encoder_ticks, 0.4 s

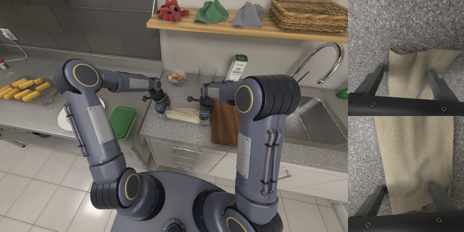R joints -35 50 -24 88 -1 51 108, 503 -61 15, 0 0 -100, 100 0 0, 77. L joints 11 40 17 94 -18 48 -76, 502 146 16, 0 -31 -95, 100 0 0, 77. Torso joints 540. Base. Head 11 54. Camera 46 15 635, 58 12 -81, 20 -98 0
1651,2614,1772,3054,2035,2628,3278,77,2179,2502,2244,3122,1847,2598,1184,77,540,0,0,2048,2177,2659

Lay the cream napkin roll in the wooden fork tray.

1651,2616,1772,3054,2036,2626,3278,77,2179,2505,2243,3121,1846,2595,1184,77,540,0,0,2048,2177,2659
